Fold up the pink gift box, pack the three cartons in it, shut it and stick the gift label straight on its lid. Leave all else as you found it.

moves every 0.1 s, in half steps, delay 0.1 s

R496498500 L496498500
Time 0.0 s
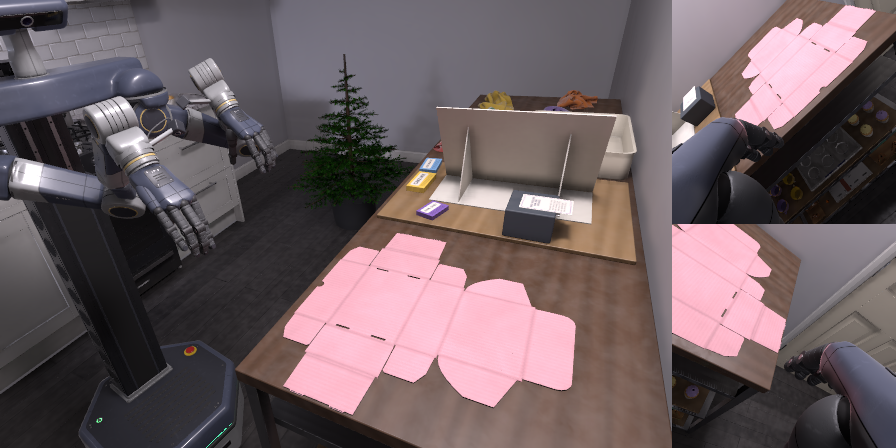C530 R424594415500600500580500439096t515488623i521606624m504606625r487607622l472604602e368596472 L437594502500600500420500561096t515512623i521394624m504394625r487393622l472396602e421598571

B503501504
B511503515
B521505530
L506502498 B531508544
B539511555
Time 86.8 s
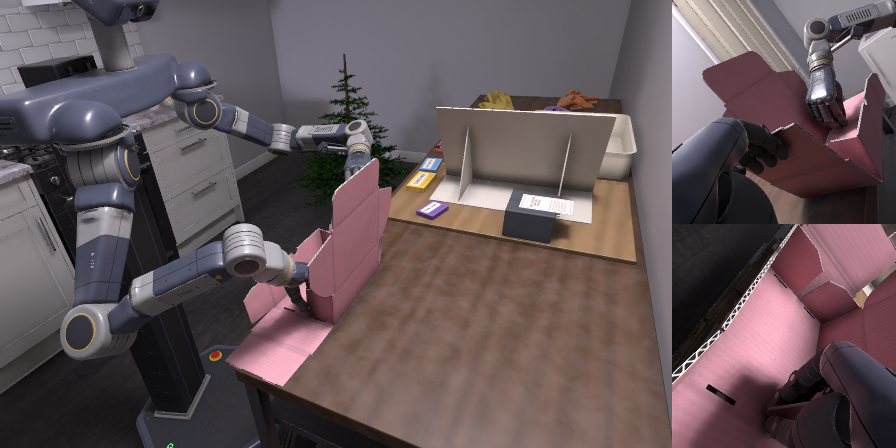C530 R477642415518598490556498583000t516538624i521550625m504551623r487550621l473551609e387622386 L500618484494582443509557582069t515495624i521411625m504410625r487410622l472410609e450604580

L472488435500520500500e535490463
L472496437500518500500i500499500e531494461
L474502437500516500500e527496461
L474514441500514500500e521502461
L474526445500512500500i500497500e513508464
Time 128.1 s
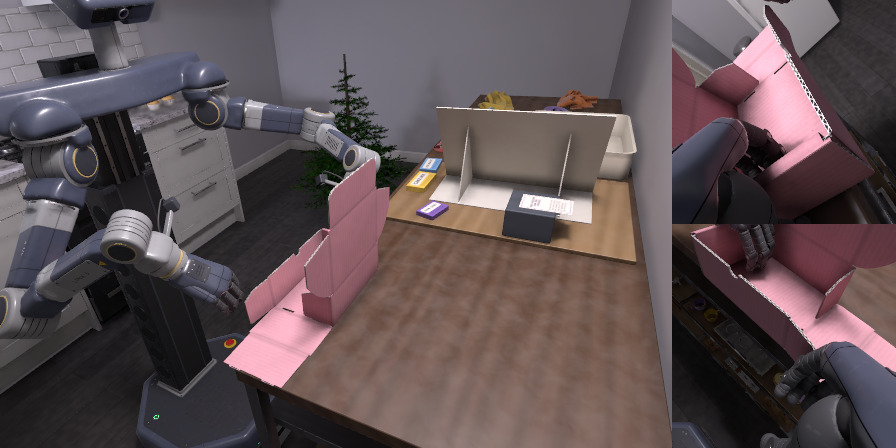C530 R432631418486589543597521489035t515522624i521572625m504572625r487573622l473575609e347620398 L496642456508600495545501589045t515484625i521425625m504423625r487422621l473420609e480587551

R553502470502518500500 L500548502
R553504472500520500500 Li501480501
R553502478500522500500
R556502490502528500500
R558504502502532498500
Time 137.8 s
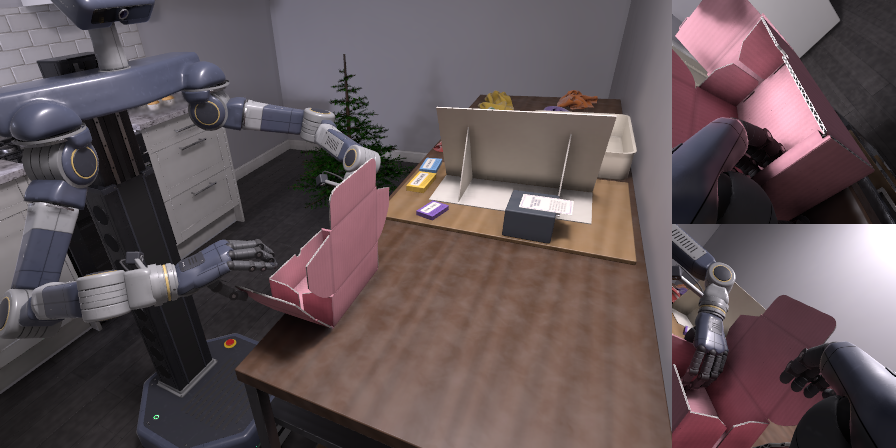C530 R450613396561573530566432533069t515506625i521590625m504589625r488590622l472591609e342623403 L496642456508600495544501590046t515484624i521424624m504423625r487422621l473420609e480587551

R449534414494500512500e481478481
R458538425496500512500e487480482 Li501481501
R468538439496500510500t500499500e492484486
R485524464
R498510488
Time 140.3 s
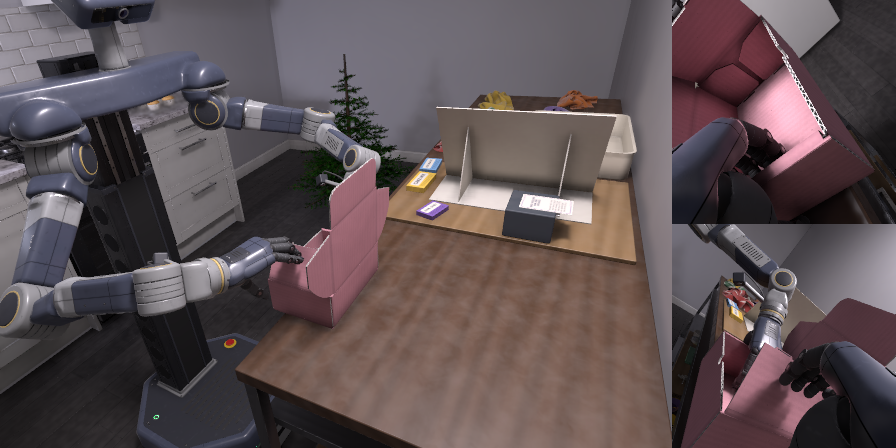C530 R464618415539582542555443561068t515504625i521587625m504589625r488590622l472591609e362614391 L496642456508600495545501590045t515484624i521424625m504423625r487422621l473420609e480587551

R519532523i501503501 Li501479500
R510520512i501503501
Ri501502500
L498548502i501480501
R504504496
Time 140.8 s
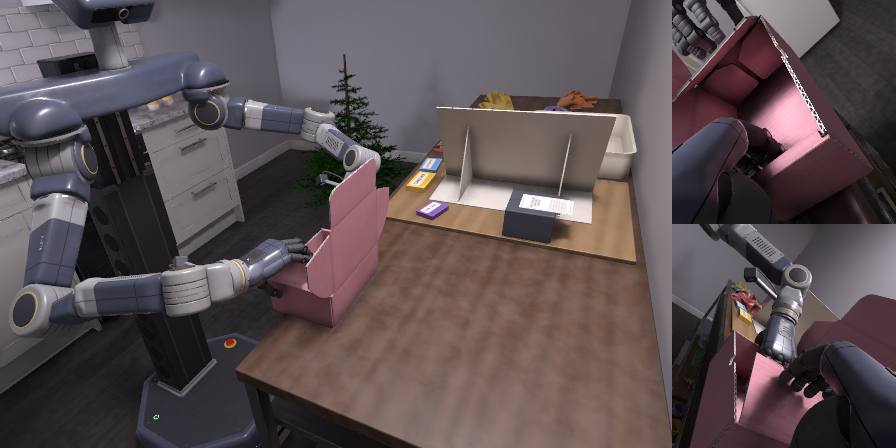C530 R467623420538582543554443561070t515504625i521591626m504589625r488590622l472591609e363615393 L496642456508600495545501589046t515484624i521423624m504423625r487422621l473420609e480587551

Ri500499500
R506506498492500502500t500504500i500496500m500495501r500496500l500495501 Li501481501
R510512498478502503500i499495500l500495501
R514520498470502507500t500504500r500496500l500496500 Li502482501
R516524497470498515500t500504500i500495500m500495500r500496500l499501499
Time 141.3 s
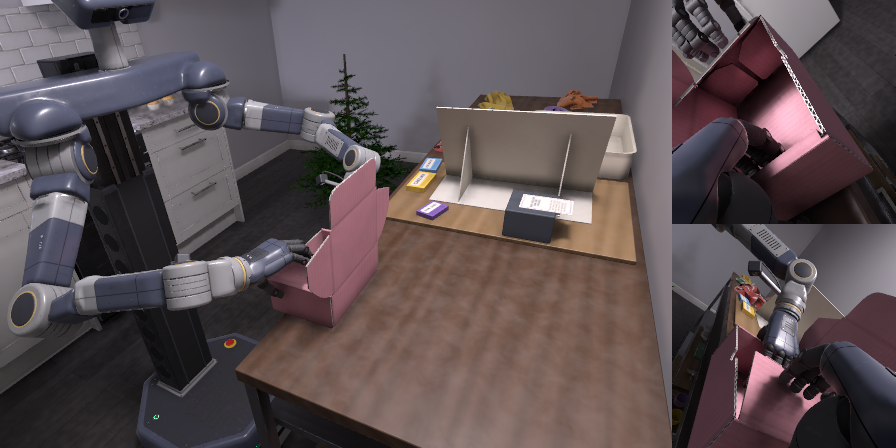C530 R468624420538586533555450567064t515508625i521587625m504587626r488586622l473584611e364613391 L496642456508600495545501590046t515484624i521423624m504423625r487422621l473420609e480587551

R516528495473494519500t500504500i500495500m500495500r500495500l499503498e531456471
R516532495473492519500t500504500i500495500m499495500r500495500l499504498e535454475 Li502483502
R514532494475492519500t500504500i500495500m499498500r500495500l499504498
R512532494477492517500t500504500i500495500m500501500r500495500
R512536494478492515500t500504500i500501500r500495500l499508498
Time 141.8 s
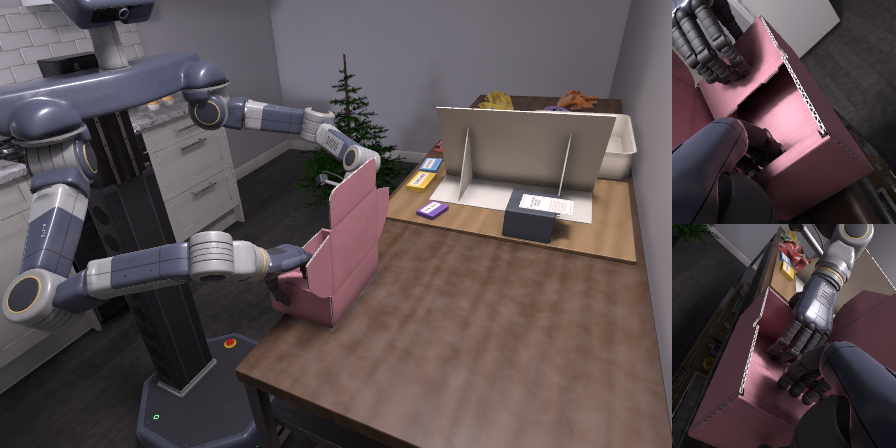C530 R470632419521597511556479580053t515513625i521581625m504582626r488579622l473583611e374602385 L496642456508600495545501590045t515484624i521424625m504423625r487422621l473420609e480587551

R512536494478494515500t500504500r500495500
R512532492480496513500t499504500r499500500
R510528490482496513500t499504500
R510524490486496510500t500504500
R510516490490498508500t500504500
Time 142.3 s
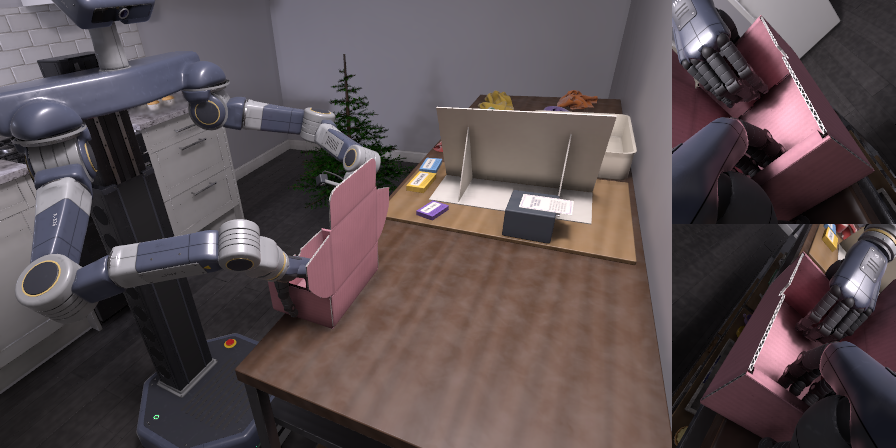C530 R472640417509599494553501585048t515519625i521582625m504583626r487578622l472590609e382597385 L496642456508600495545501590045t515484624i521424625m504423625r487422621l473420609e480587551

R506510492492498504500t500504500
R502506492t500504500
R500502492502500496500t500503500
R500502492506500492500t500503500 Li501482501
R500500490510500488500t500503500e474514497
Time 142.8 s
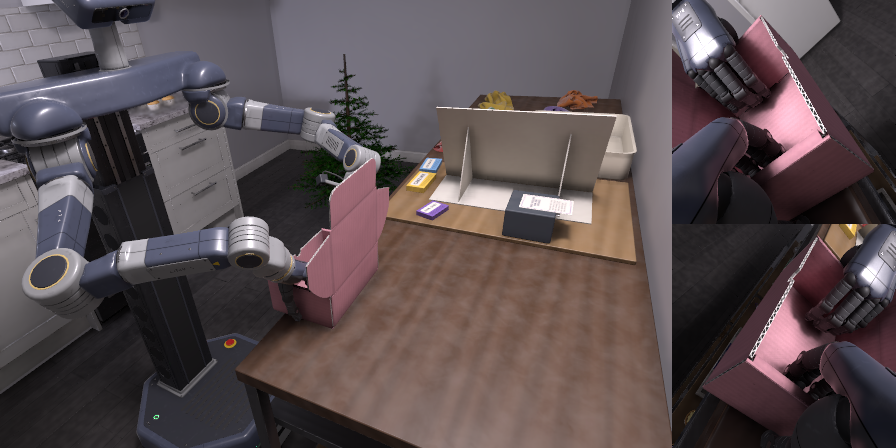C530 R472641415509599490552504585043t515525625i521582625m504583626r487579622l472591609e382597385 L496642456508600495545501590045t515484624i521424625m504423625r487422621l473420609e480587551

R498500490513502484500t500503500r500499499 Li501481501
R496500490517502483500t500503500
R498500488519500483500t500503500 Li502481501
R500500488517500483500t500503500r501500500
R498502490516502485500t500503500
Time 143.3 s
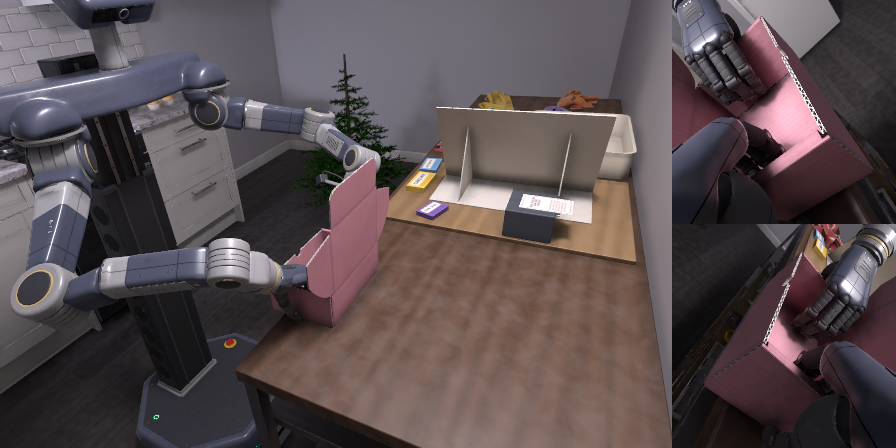C530 R472640414524597504551484584038t515529625i521583625m504583626r487580622l472591609e373605387 L496642456508600495545501590045t515484624i521424625m504423625r487422621l473420609e480587551

R498502492512502492500
R500502492508500498500t500502500r500499500
R502504494500500504500t500502500r500499500
R504506500488498514500t500500499i500498500m500499500r500499500
R506506502481498523500t501512495i500492499m500495499r500498500l500499500 Li502480500
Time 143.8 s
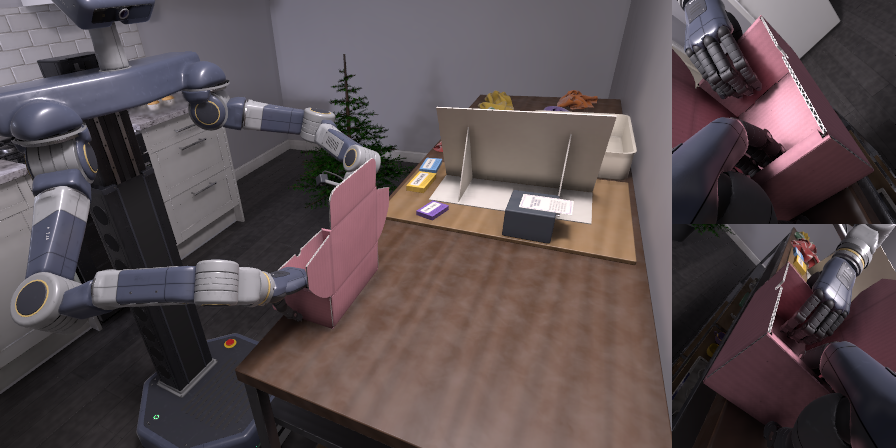C530 R471640413527596509551478583035t516533625i521583625m504584626r488582622l472591609e373605387 L496642456508600495545501590045t515484624i521424625m504423625r487422621l473420609e480587551

R508506502479500525500t502524489i500484498m500491498r500496499e539450483
R506506500479500523500t504531485i499480497m500489498r500495499l500498501
R506504502479500519500t503527486m500492498r500495499l500497501
R506506502484500515500t503528486i499482497m500492499r500495500 Li501481501
Rt503529485i500482497m500492499l500499500
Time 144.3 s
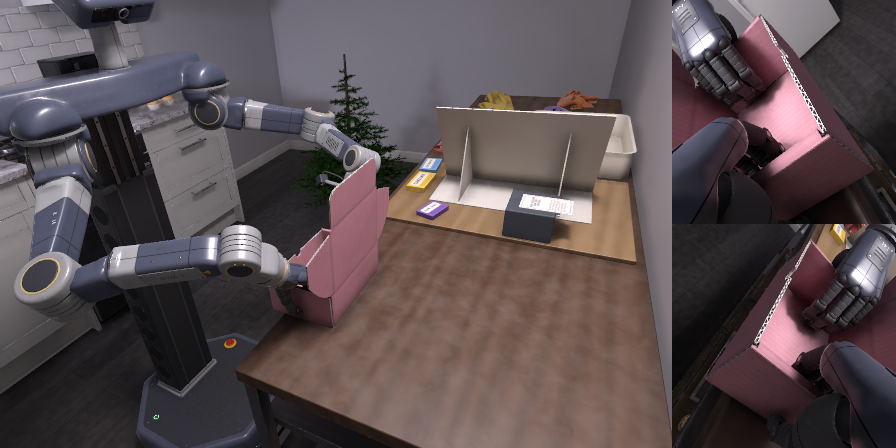C530 R472640413508599490552504585023t516539622i520577625m504577624r488577621l473587610e383595385 L496642456508600495545501590046t515484624i521423624m504423625r487422621l473420609e480587551

Rt504531484i500482497 Li501482501
Rt504532483r500497500
R502508498498500502500 Li502483502
Rt503531483m500494499r500496500l500499500
hold
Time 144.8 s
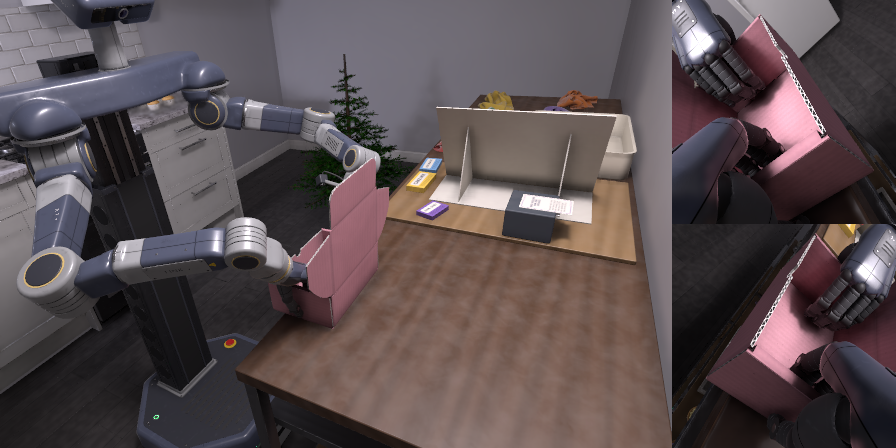C530 R472640413506599489552506585018t516541622i521573625m504574624r488574621l472587610e383594384 L496642456508600495545501590045t515484624i521424624m504423625r487422621l473420609e480587551

Rt503531483i500484496m500494499r500496500
hold
hold
Rr500496499l500499500
Rt503529484i500487497m500496500r500496499
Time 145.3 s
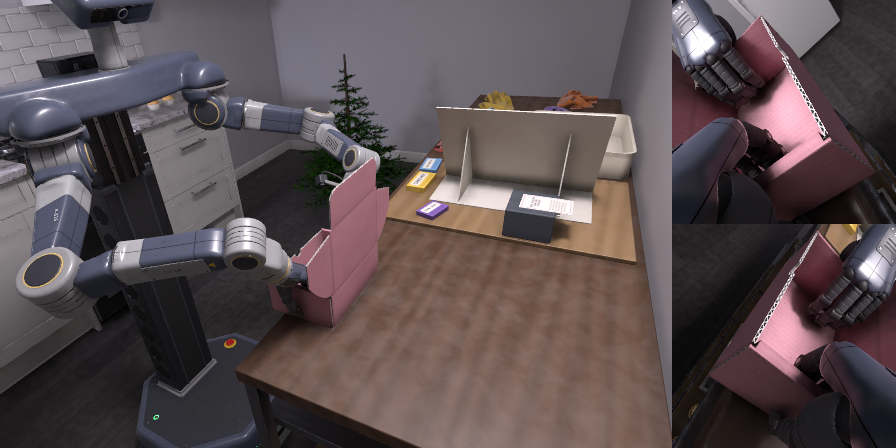C530 R471641412506599488552507585010t517544621i521569624m504570623r488571621l473586610e383594384 L496642456508600495545500590045t515484624i521425625m504423625r487422621l473420609e480587551

Li502480501
Rm500497500r500497500l500499500
Rt502527485i499490498m500496499r500497500 Li502479501
R508502510506500492500
R504502508515500480500r500496499
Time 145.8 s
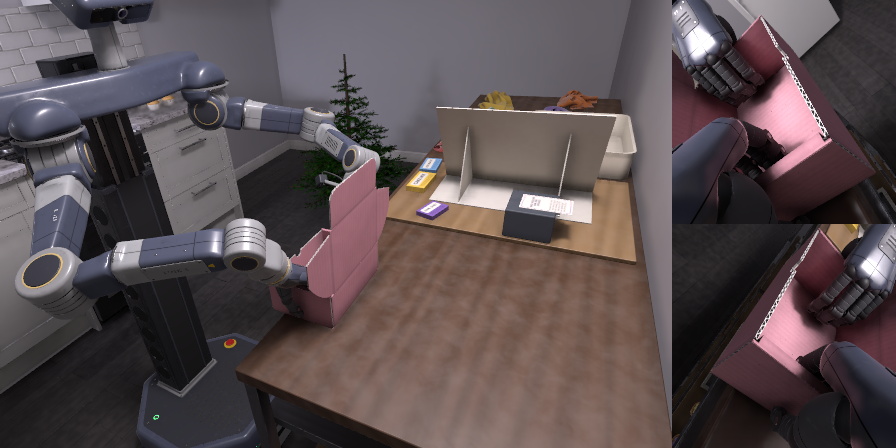C530 R471641412506599488552507585005t516547621i521565624m504567623r487568621l473584610e382595384 L496642456508600496545500590045t515484624i521425625m504423625r487422621l473420609e480587551

R502502506521500471500t503527484 Li502479501
R504500506521500469500
R506498508515500478500
R508498510506500494500 Li502478500
R510498512496500508500r501495499l500499500e520478491
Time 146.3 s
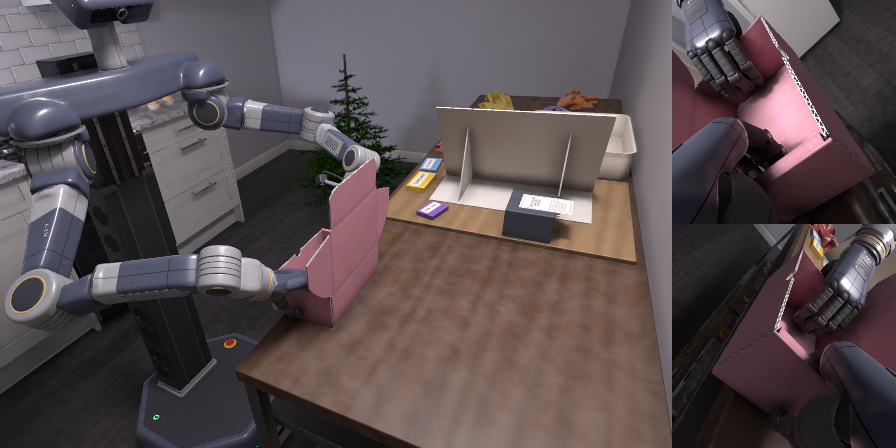C530 R471641411526597501552485584004t516547621i521565624m504567624r487568621l473584610e372605387 L496642456508600496544500590045t515484624i521425625m504423625r487422621l473420609e480587551

R514500512489498520500
R514502514489498524500
R512504512493500520500r500496499 Li501479501
R510502510502500508500r500498499
R508502508516500491500 Li501480501
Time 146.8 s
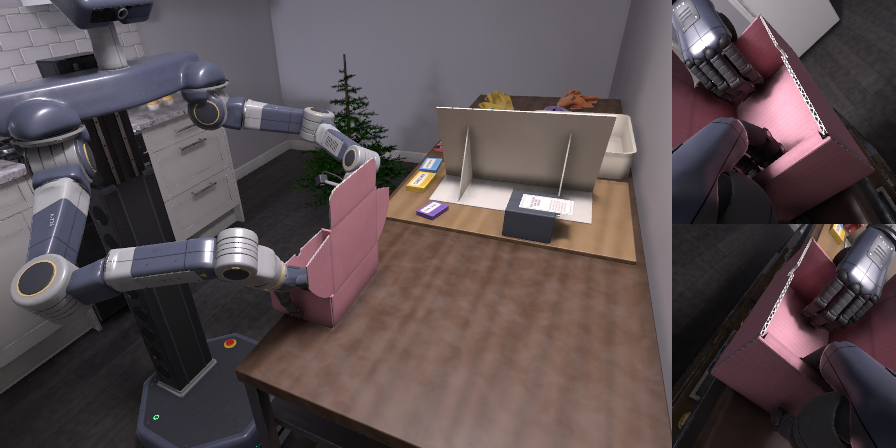C530 R471641412509599493553501585004t516547621i521565624m504567623r488567621l473583610e381596385 L496642456508600496544500590045t515484624i521424624m504423625r487422621l473420609e480587551

R506500506527500479500t503527484r500497499 Li502480502
R504498504529500475500r500496499 Li502481502
R504498506523500479500
Rt503526485l500499500
R508496508506500496500i500491497
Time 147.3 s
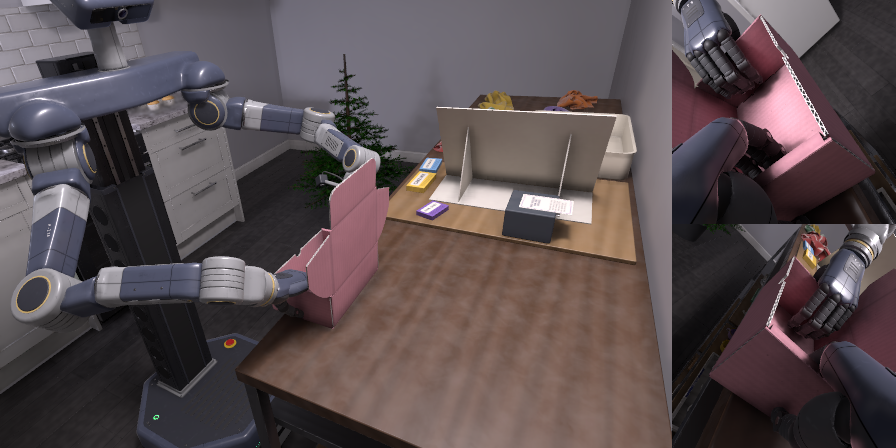C530 R471641412523597511551478583004t516546622i521565624m504567623r488568621l472585609e374605387 L496642456508600496545500590045t515484624i521425624m504423625r487422621l473420609e480587551

Ri500492497l500497500
hold
hold
R506496508503504482500t502521489i500495499m500499499l500498500e472520507 Li501480501
R504496510501508468500t502517492i500498500r500497499e450540516
R502496510501510462500t501515493i500499500m500501500e445552528
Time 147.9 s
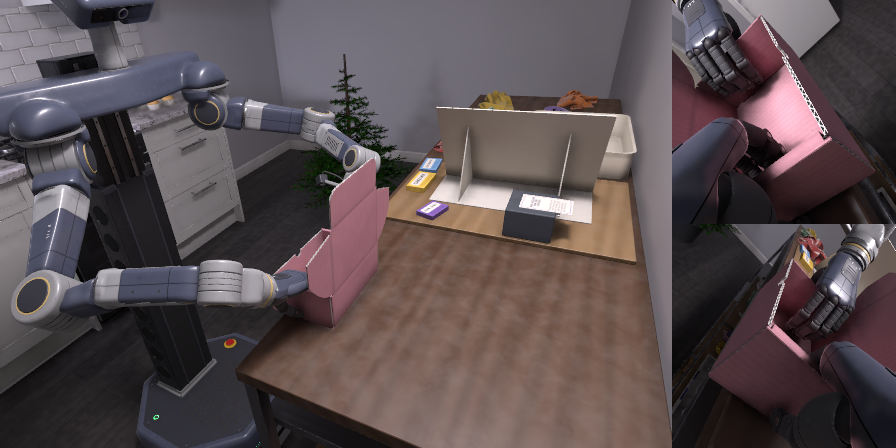C530 R471641412530595510551475583005t516545622i521565624m504567623r488568621l472582609e369609388 L496642456508600496545500589045t515484624i521425624m504423625r487422621l473420609e480587551

R502498508501508464500t500514493i500501500m500502500r500498499l500498500
R504498508501504476500t499514494i500502500m500502501
R504500506t498514494l500498500
Rr500499500l500498500
hold
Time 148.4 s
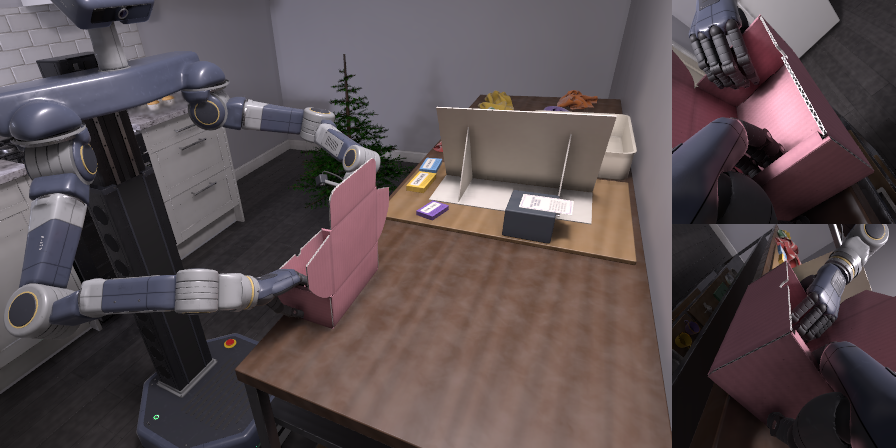C530 R471640412547588507550467580012t516541623i521568624m504569624r487568621l472579609e362615393 L496642456508600496545500590045t515484624i521424624m504423625r487422621l473420609e480587551

R506500504502500494500t499514495i500500501
R504506506499504484500l500498500 Li502481501
R502514506497506476500t499515494
R502518504497506476500t499514494i500498499
R502524504497504482500
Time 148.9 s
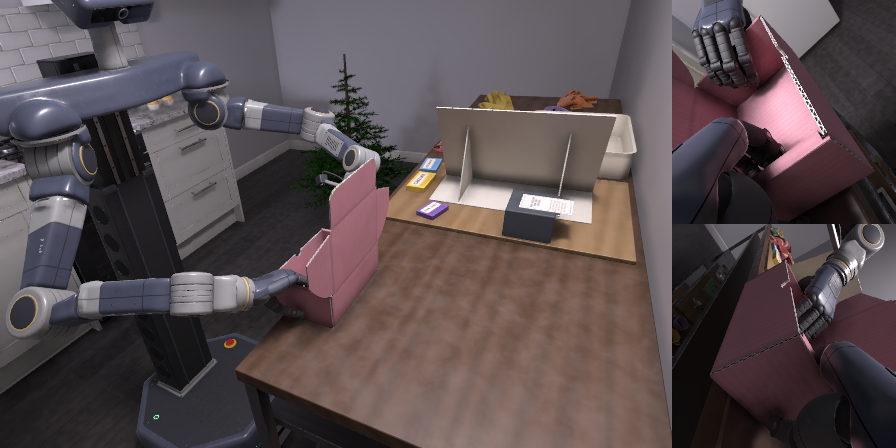C530 R471640413556583503550464579014t516540624i521570625m504569624r487569622l472578609e358620398 L496642456508600495544500590046t515484624i521424624m504423625r487422621l473420609e480587551

R502530502500500488500m500501500 Li502483501
R504532500t502516494i500495499l501498500 L498550500
R504536500 Li502484502
R504538500
R504538498 L500550500i503485502
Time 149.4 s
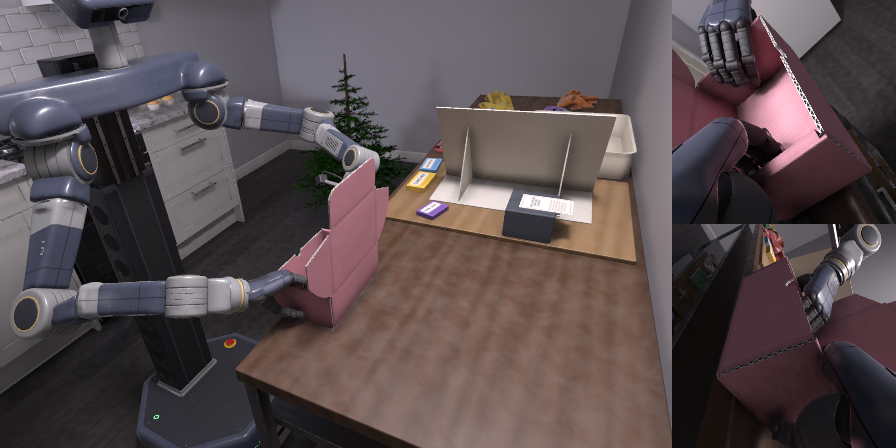C530 R471641413559581500551462578014t513540623i521568624m504570624r487569622l472578609e356622400 L496642456508600495544501590046t515484624i520423625m504423625r487422621l473420609e480587551

R506540498
hold
hold
L500536500t500496500i502496501m500504500r501504500l500504500
L500520498i501503501m500505500r501505500l500505500
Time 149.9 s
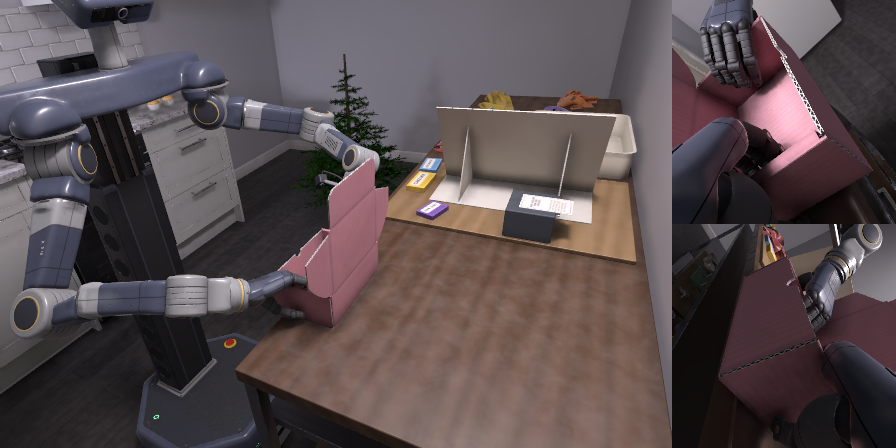C530 R471641413559581500551463577014t512540623i521568624m504570624r487569621l472579609e356622400 L496642456508600495544501590046t515484624i520423625m504423625r487422621l473420609e480587551

L500510498t500496500i501504500m500505500r500505500l500505500
R504538498 L500502500t500496500i500505500m500505500r500505500l500505500
L504500502i500506500m500505500r500504500l500505500
Lt499497500m500505500r500504500l500505500
R504538498500496492500 L506506504t499502500i500506499m500505500r500504500l500505500
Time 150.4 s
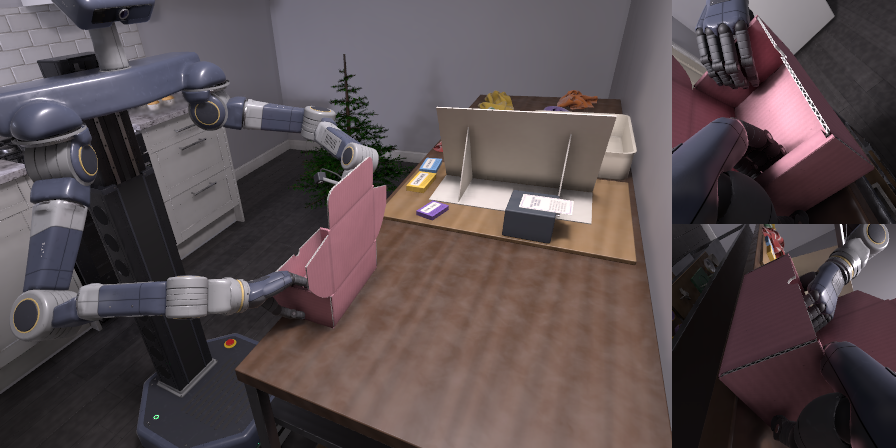C530 R471641413559581501551462578013t512541623i521567624m504570624r487569622l472579609e356622400 L496640457510600499545496589034t516479624i521426626m504432625r488430621l473429609e481585551

Li500507499m500505500r500504500l500505500
R504536498 L506506504i500506500m500505500r500504500l500505500
L504506504m500505500r500504500l500505500
R504530498 L504506506i500505500m500505500r500504500l500505500
R502524498 Li500507499m500505500r500504500l500505500e500494506
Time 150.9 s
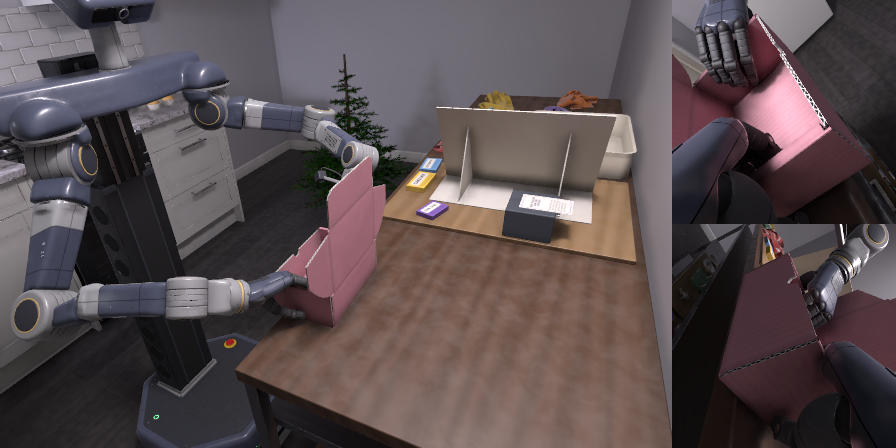C530 R471641413559581501550462578012t512541623i521567624m504570624r487569622l472579609e356623400 L496640458510599500545496589030t515481624i521431626m504440625r488437621l472437609e481585552

R502518498 L504506504m500505500r500504500l500505500
R502514498 L504506504i500506500m500505500r500504500l500505500
R506510496 L506506502m500505500r500505500l500505500
R512508494 L512504500i500505500m500504500r500505500l500504500
R522508487 L522504493i500506500m500500499r500505500l500503500
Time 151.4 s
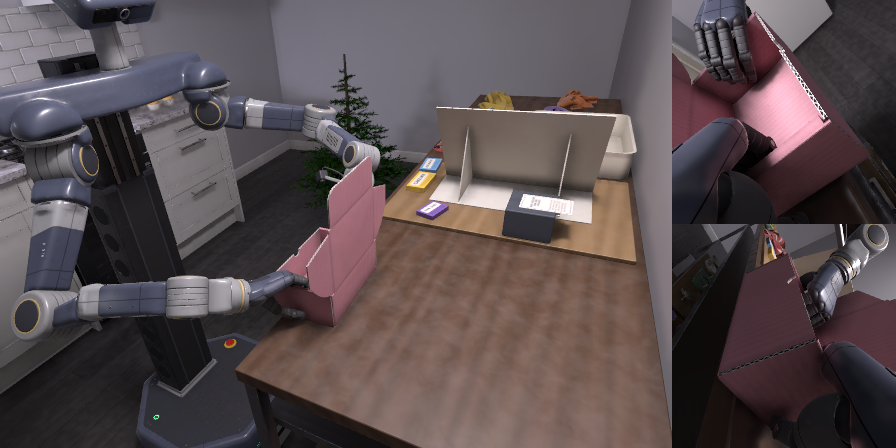C530 R472641413559581500550463579012t513541623i521567624m504570624r487569622l473579609e357622399 L498641458510600500545496589023t515481624i521439626m504446626r488444621l472445609e481585552

R527508483 L530504487i500506499r500505500
R531508479 L532506485i500507499
R529506481 L530504485i500506499r500499500
R527506481 L530504485i500505500r500499500
R525506483t503514495i500499500 L528504487t501493500i500501500r500501500
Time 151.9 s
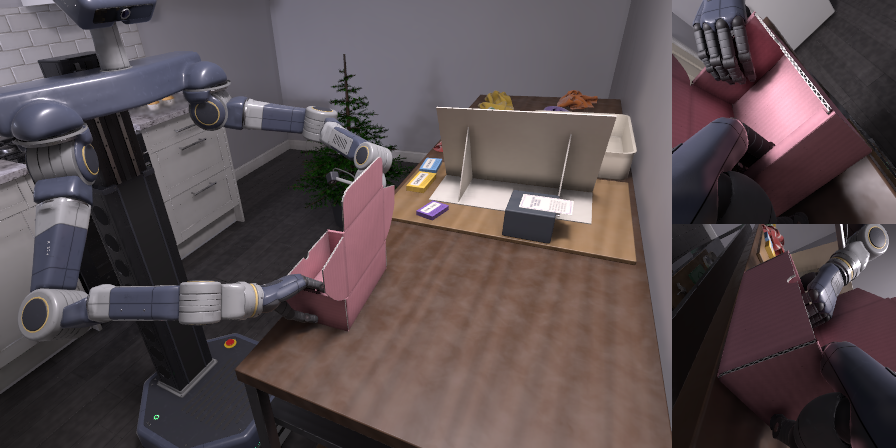C530 R479641408560580501549463579012t513541623i521566624m504570624r487570622l473579608e364619397 L505641454510600500545495589019t515481624i521447625m504446625r487447622l472447609e482584544

R516506489l499497501 L516504493t501486498i499503498m500502499r500502499l500502500
Lt502481497i499506497m501504499r500503499
R502508498 Lt501484496i499507496m501504498
L502504502t501487497i499509497m500505499l500502500
R500500500500500500500t502514495l500498500 Lm500506499r501503499l501501499
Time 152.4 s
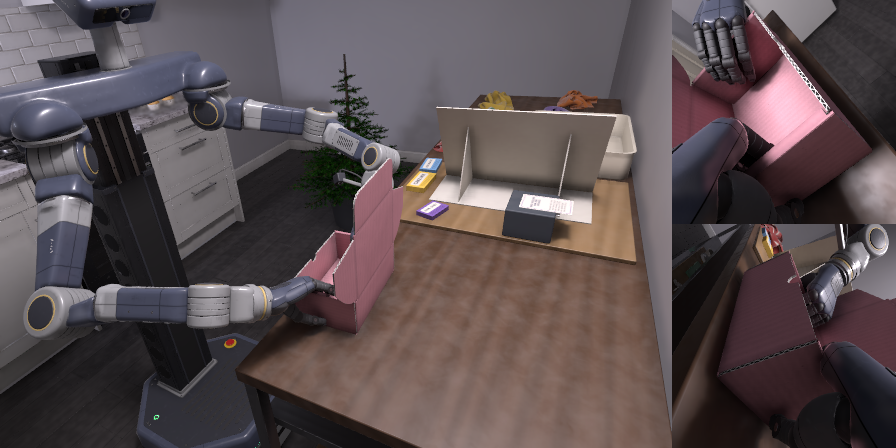C530 R482641407560580501549463579012t514541623i521566624m504570624r487570622l472580609e366618396 L508641453510599500545495589005t516468623i520448624m504448624r487448622l472449609e482584542

Ll501502499
Lt501487496i500510497m501506498
Rl500497500 Lt501486496l500500501
Rt502513495
R498498502500500500500
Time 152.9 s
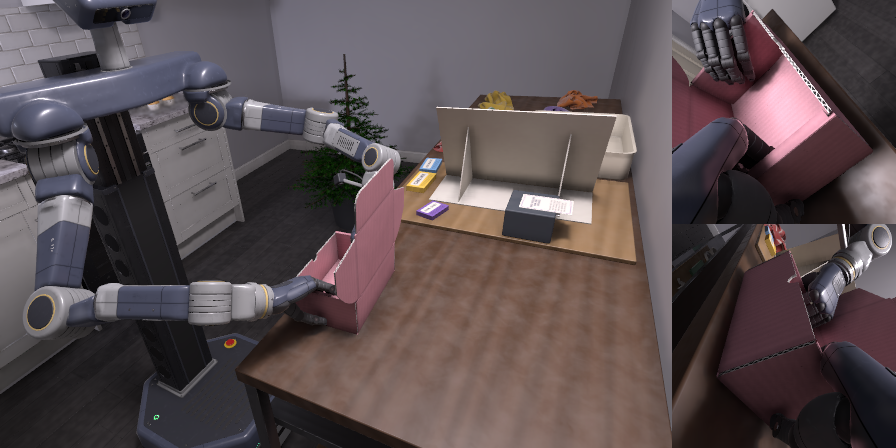C530 R482641407559581500549465579011t514541623i521566624m504570624r487570622l473579609e367618395 L508641453510599500545495589004t516469623i521449625m505449625r488449621l472450610e482584542

Rl499497501 Ll500502499
Rt502514495m500499500
hold
Ri500499500l500498500
R498502500504500496500t501508497r500498499l500499500 Lt500492498i500505498m500503499r500501500
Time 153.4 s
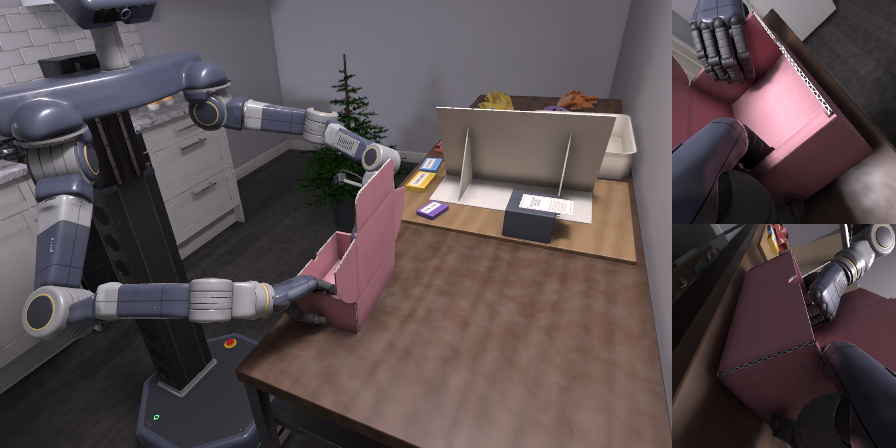C530 R482641407558582499550466580010t514542623i521566624m504569624r487570622l472580609e367617395 L508641453510599500545495589004t516469624i521450625m505449625r488449621l472451609e482584542

R498506498506500492500t500501500i500499500m500501500r500499500l500499500 Lt500499500i500501500m500501500r500501500l501500500
R498508496506500490500t500499500i500502500m500502500r500501500l500501500 Lt500501500i500499500m500499500r500499500l500499500
Rt500498500i500503500m500504500r500503500l500502500 Lt500502500i500497500m500497500r500497500l499498500
Rt500497499i500504500m500505500r500504500 Lt500504500i500496500m500496500r500495500l500497500
Rt501490500i500507501m500507501r500507500l500506500 Lt500507500i500487501m500490500r500492499l500490500
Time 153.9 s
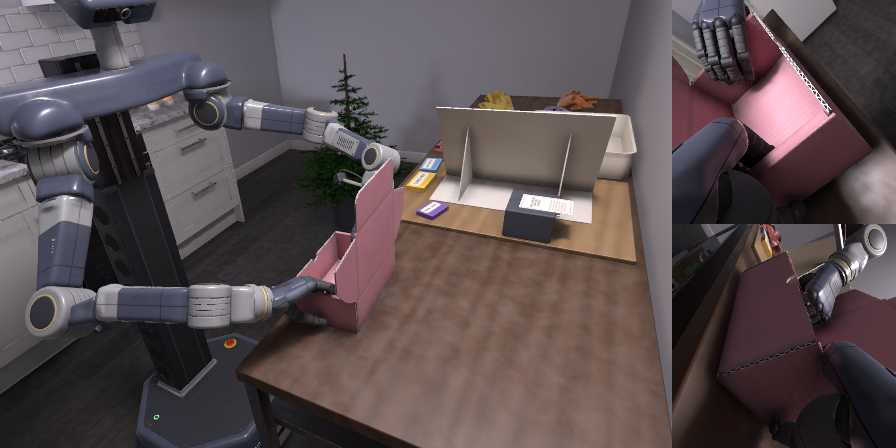C530 R483641407561580501549462579018t513538624i521569624m504573624r487573622l472583609e366619397 L508641453510599500545495589011t516472624i521446626m505446626r488446622l472448609e482584542

Rt502482500i500509501m500504501r500503500l500506500 Lt500512500i500479499m500483499r500482500l500477500
Ri500510501m500500501r500498500l500504500 Lt499508500i500479498m500487499l500479500
Rt501492500i500508500m500497500l500498500 Lt499502500i499482497m500490499r500489500l501488499
Ri500505500m500496500l500495500 Lt500498500i499489498m499496500l501496499
Rt501497501l500494500 Li499495499l500499500
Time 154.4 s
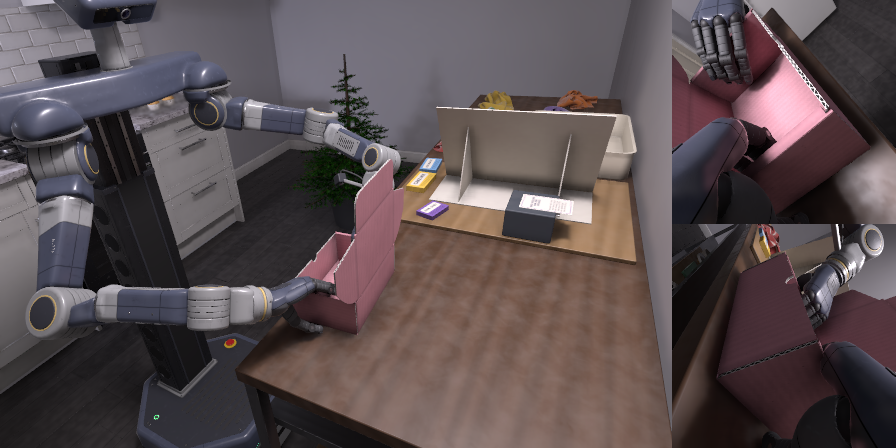C530 R482641407561579501549461578040t514523623i521582625m504574625r487574622l472585609e366619397 L508641453510599501545495589041t515480624i520420623m504428625r488428621l473425609e482584542

Ri500500501l500496500 Li500505502
Rt501496501i501499501 Li501508502
Ri501498500l500498500 Li501509502
Rt502495501i500497500 Li501506501
Ri500497500 Li500504501
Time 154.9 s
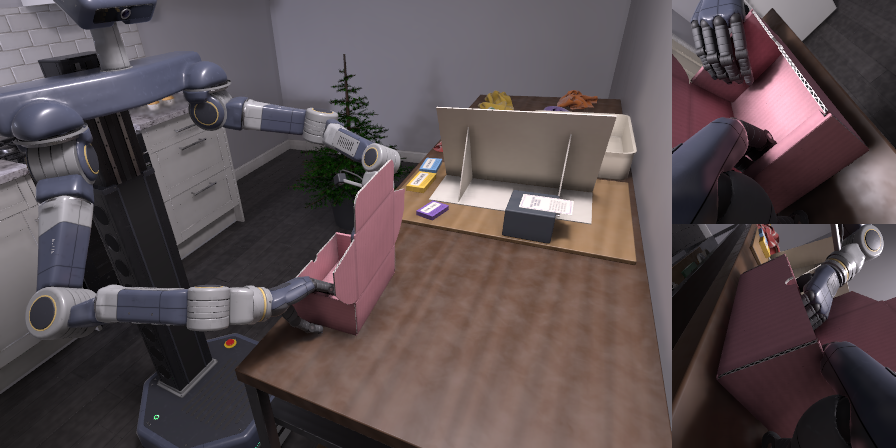C530 R482640407561579501548461578038t514523624i521580626m504573625r487573622l473581609e366619397 L508641453510599500545495589036t515479624i521428626m504428625r488427621l472425609e482584542

Rt502494501
Ri500498500
hold
Rt502493501l500500501 Li500501499
hold
Li500500499
Rt502492501l500499500 Li500499500
Ri499499499
Li500498500
Rt503491502
Ri500501500
hold
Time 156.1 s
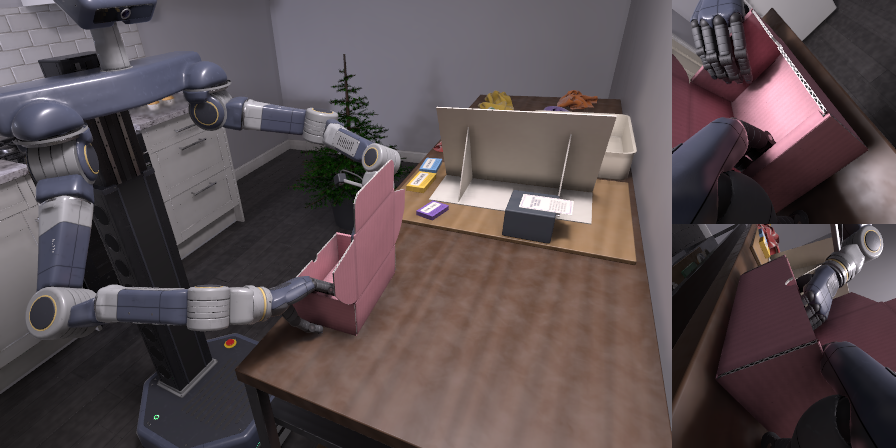C530 R482640407562579501548461579037t515523625i520578625m504573625r487573622l472581610e366619397 L508641453510599500545495589036t515479624i521428625m504428625r488427621l472425609e482584542

Rt503490501
Rt503489501
R498506498i500500501 L500496500
R498498498t503488501 L500492500
R498484498500500504500l500499500 L498484500498498500500
R500470498500498508500i501500500l500497500 L494474502492496498500
R502464502499496516500t500499499i501498499l500495500 L492466506484494495500
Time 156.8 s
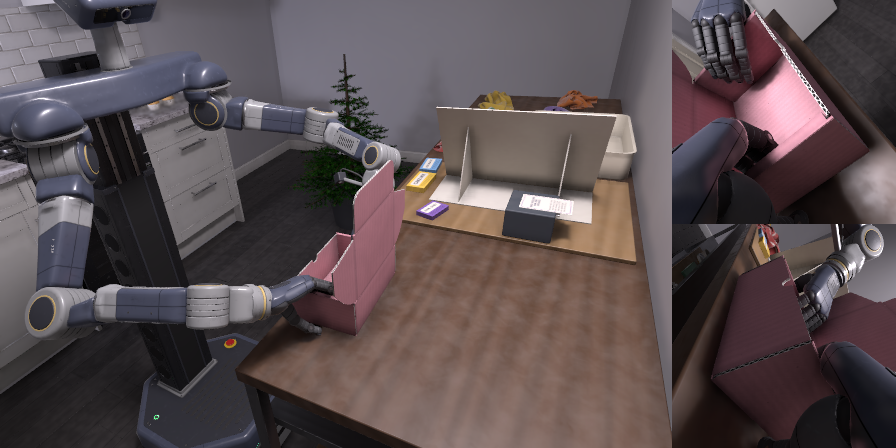C530 R482638406560580501549462579047t517513626i521579626m504573625r487573622l473580610e367617395 L508639453510599499544496590036t515479624i521428625m504428625r488427621l472425609e482584544

R504464504495494526500t498507499i500496500 L492466512474490491500
R504468504493494534500t498508499i500494500l500497500 L490466514470486491500
R506470504493494536500t498506499e557422464 L488464514470484491500e478524567
R504466512495498532500 L487458516470482493500e476518565
R501452530497506524500 L483446523474476497500
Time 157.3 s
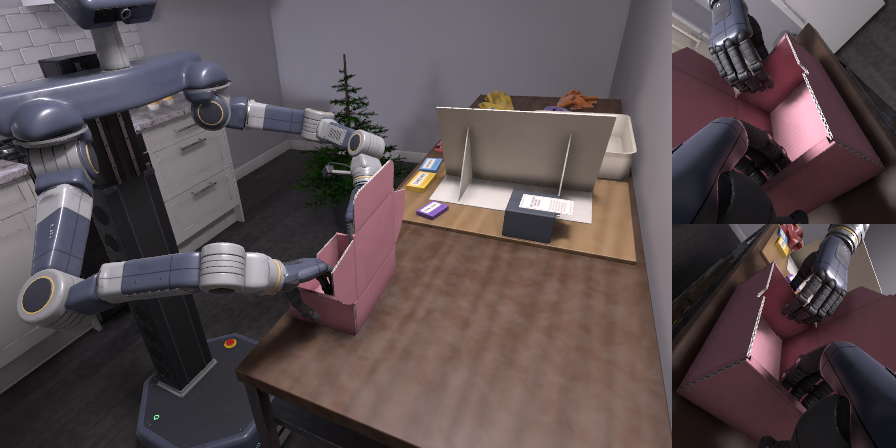C530 R483630407535594499553481583037t515520624i521573626m504573625r487573622l473575609e380599385 L506629455520595476533516593036t515479624i521428625m504428625r488427621l472425609e477589563

R498450550497514520500 L489446528482472505500
R498462566495520522500 L505462532492474514500
R508482574495522526500 L521476535499476522500
R522504569495524526500e564454514 L531484537503478528500
R526528557495522522500 L535488539505478528500e504476508
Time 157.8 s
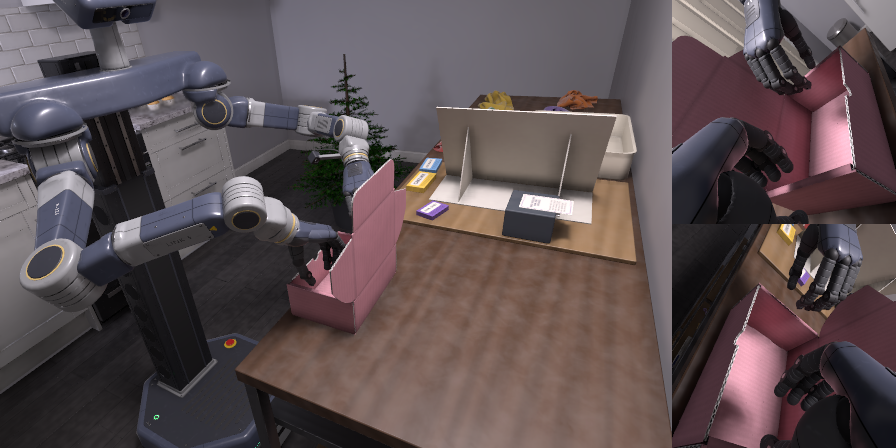C530 R484621422512599492568498573037t515521624i521572626m504573625r487573622l473575610e392586385 L508618463516594471507528596036t515479624i521428625m504428625r488427621l472425609e473588573

R517554537497514516500 L533486537507478528500
R505570520498508508500 L529486537505480528500
R498572506 L527488533503480530500
R496560500 L529490525501478530500
R498544500 L528492513499478528500
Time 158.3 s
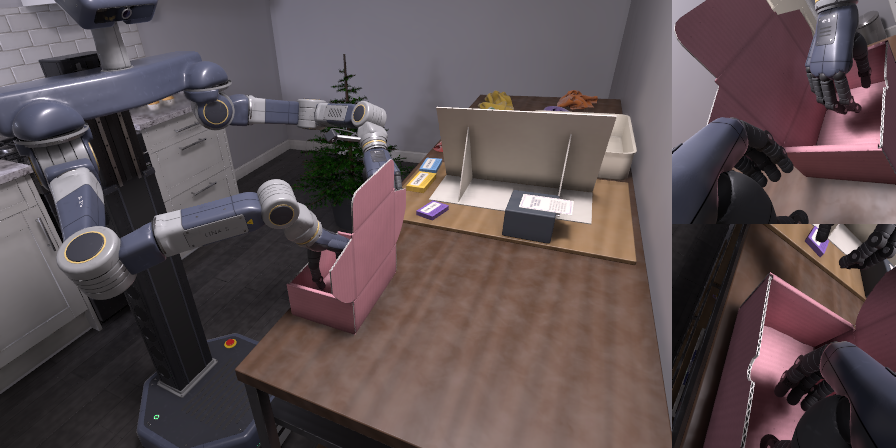C530 R487638429500599488575508566037t515521624i521572626m504573625r487573622l473575610e396591390 L516615473494597476480522595036t515479624i521428625m504428625r488427621l472425609e474583574

R498526500 L528494505495478526500
L526496501493478526500
L524498501493478528500e508498486
R496508498i500503500 L526498501493478528500
L526498501493478528500
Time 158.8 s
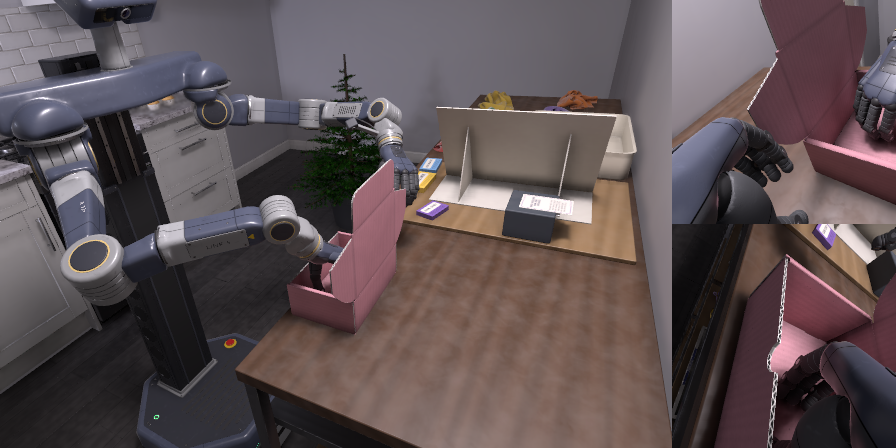C530 R487641429502599489575506566036t515521624i521570625m504573625r487573622l473575610e396593391 L524614474474591467455518587036t515479624i521428625m504428625r488427621l472425609e475583571

Ri500503501 L524498503493478528500
Ri500504501 L526498501493478526500
L526500497491478524500
Ri500505501 L524502493489476522500
Ri501505502 L524502487487474522500
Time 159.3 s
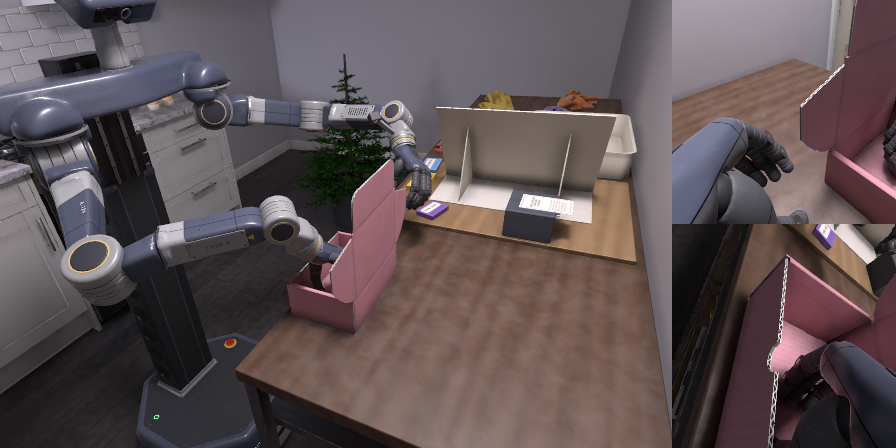C530 R487641429502599489575506566036t515521624i521571624m504573625r487573622l473575610e396593391 L531614474460579453434511574036t515479624i521428625m504428625r488427621l472425609e476586568

L526502485485474520500
L524504485485474520500e500512492
Ri500506501 L523506483487474520500
L523504483487474518500
L521504481485472518500
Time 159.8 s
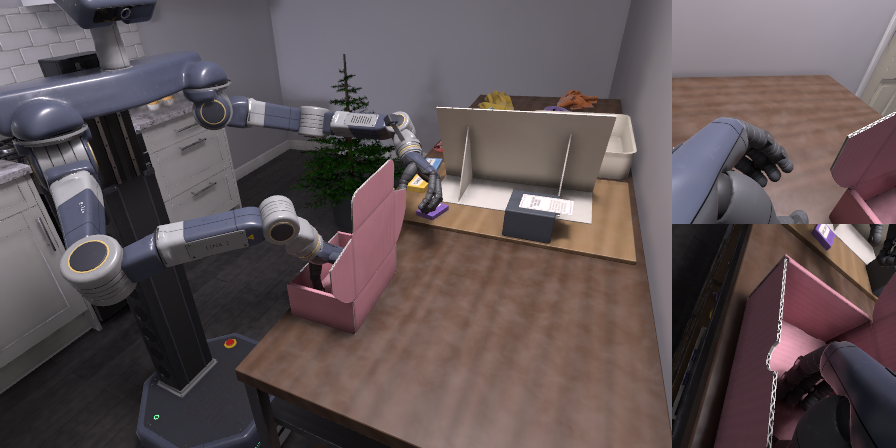C530 R487641429502599489575506566036t515521624i521571625m504573625r487573622l473575610e396593390 L539614468460561432415503552036t515479624i521428625m504428625r488427621l472425609e476590566

Ri500507501 L521504477483472517500
L519502471482470511500
L519502467484468507500
Ri501508501 L509502458486474504500e502506490
L486502442492486502500
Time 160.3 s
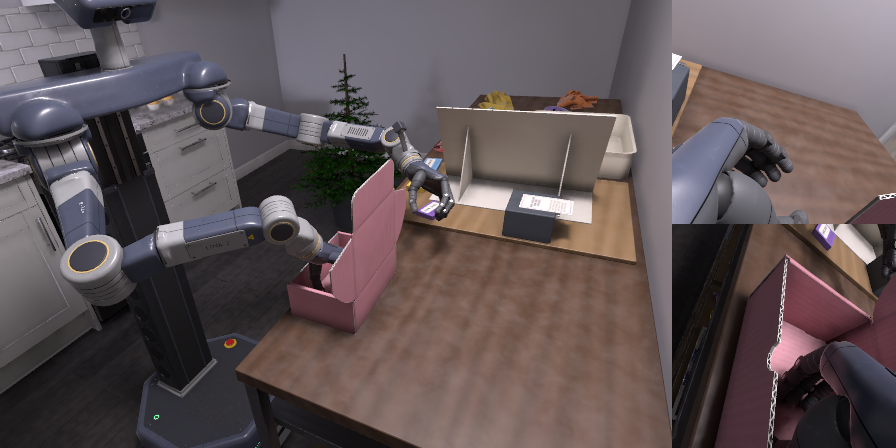C530 R487641429502599489575506566036t515521624i521571625m504573625r487573622l473575610e396593390 L544615461474547415404500529036t515479624i521428625m504428625r488427621l472425609e474594564

L476500445496494502500
L483498469
Ri500508501
hold
hold
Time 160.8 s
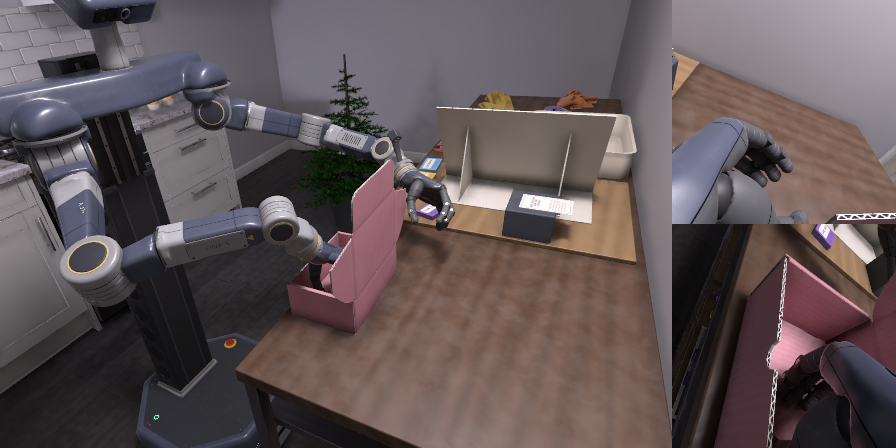C530 R487641429502599489575506566036t515521624i521572625m504573625r487573622l473575610e396593390 L541615452478544413403500525036t515479624i521428625m504428625r488427621l472425609e476593562

Ri500508501
hold
Ri500509501 L498498500
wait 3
R498512500
R498516500
R498522498i501510502
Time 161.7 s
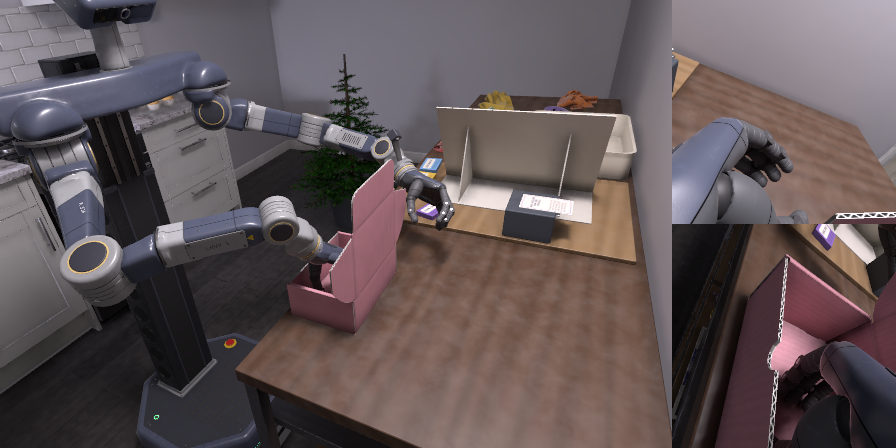C530 R487641429502599489575506566036t515521624i521571625m504573625r487573622l473575610e395593390 L541614452478544413403500525036t515479624i521428625m504428625r488427621l472425609e476593562

R496526498
R496530498
R496534498i501512502
hold
R494534496i501514502
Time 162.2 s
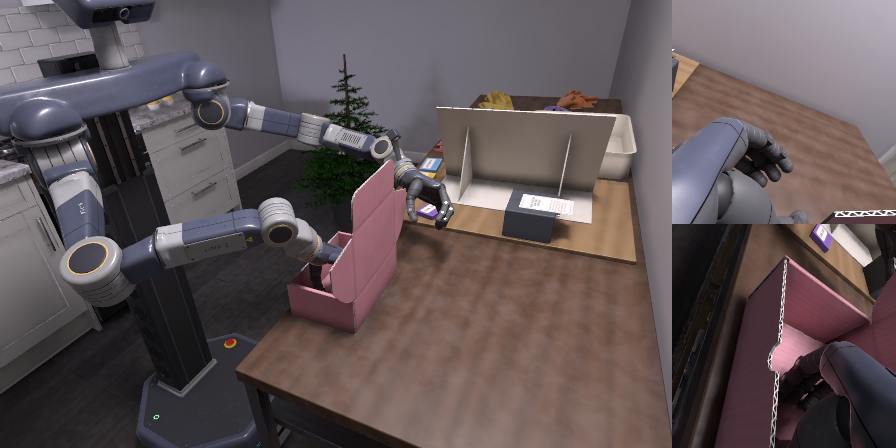C530 R487642430504599491575503566035t515521624i521569624m504573625r487573622l473575610e395594391 L541614452478544413403500525036t515479624i521428625m504428625r488427621l472425609e476593562

Ri501515502
hold
Ri501516502
R494534496i501517503 L494500500502506500500
R494536496i501517503 L478500505502520500500
R494538496i501518503 L464502507500530500500
L460502507500534500500
